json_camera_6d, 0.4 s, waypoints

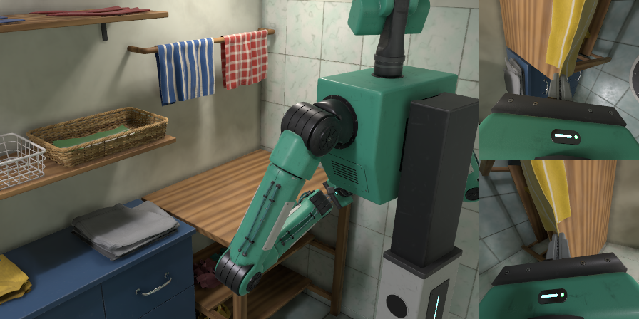R 304 161 1741, -53 45 72, -50 -85 16, 2. L 130 233 1571, -53 46 72, 51 84 -16, 2. Base. Camera 894, 0 -92 -38
{"right": {"position": [0.304, 0.161, 1.741], "rotation": [-0.689, 0.272, -0.672, -0.496, -0.853, 0.163], "gripper": 0.002}, "left": {"position": [0.130, 0.233, 1.571], "rotation": [0.678, -0.286, 0.677, 0.514, 0.843, -0.159], "gripper": 0.002}, "base": [0.000, 0.000, 0.000]}

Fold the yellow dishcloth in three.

{"right": {"position": [0.281, 0.148, 1.757], "rotation": [-0.684, 0.273, -0.677, -0.615, -0.716, 0.332], "gripper": 0.000}, "left": {"position": [0.107, 0.219, 1.586], "rotation": [0.678, -0.289, 0.676, 0.630, 0.702, -0.332], "gripper": 0.000}, "base": [0.000, 0.000, 0.000]}
